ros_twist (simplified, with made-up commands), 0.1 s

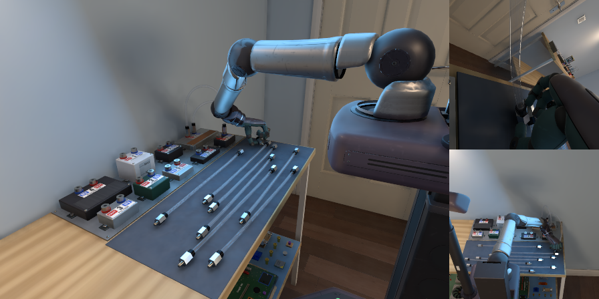R 477 -344 9, -40 -4 -92, -55 -79 27, 16, tips 17 25 107, 17 69 108, 6 43 74, -10 40 66, -22 39 59. Base. Camera 85 650 451, 46 -79 -40, -87 -49 -3

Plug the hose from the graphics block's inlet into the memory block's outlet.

twist: {linear: {x: 0.000, y: 0.000, z: 0.000}, angular: {x: 0.00, y: 0.00, z: 0.00}}
gripper: {position: 0.016}
thumb: {thumb_x: 0.000, thumb_y: 0.000, thumb_z: 0.000}
index: {index_x: 0.000, index_y: 0.000, index_z: 0.000}
middle: {middle_x: 0.000, middle_y: 0.000, middle_z: 0.000}
ring: {ring_x: 0.000, ring_y: 0.000, ring_z: 0.000}
little: {little_x: 0.000, little_y: 0.000, little_z: 0.000}
cmd_vel: {linear: {x: 0.000, y: 0.000}, angular: {z: 0.00}}
